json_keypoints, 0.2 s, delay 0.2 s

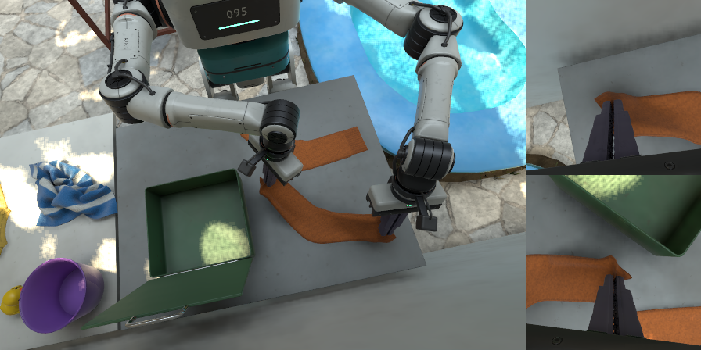R 501 -1 77, 8 -15 -99, -89 -47 0, 3. L 678 250 78, 32 -3 -95, -7 -100 0, 4. Base. Camera 711 1 748, -32 -2 -95, 18 98 -8
{"right": {"points": [491.6, 17.6, 194.9, 511.2, 4.7, 76.6, 491.1, -5.9, 76.6]}, "left": {"points": [638.6, 252.7, 191.6, 676.7, 237.9, 78.2, 678.3, 261.4, 78.1]}, "base": [0.0, 0.0, 0.000]}

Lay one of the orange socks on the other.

{"right": {"points": [460.9, -0.8, 258.3, 483.1, -11.9, 140.2, 461.4, -25.8, 140.2]}, "left": {"points": [594.9, 239.2, 256.3, 627.9, 227.0, 140.9, 627.2, 251.9, 140.7]}}
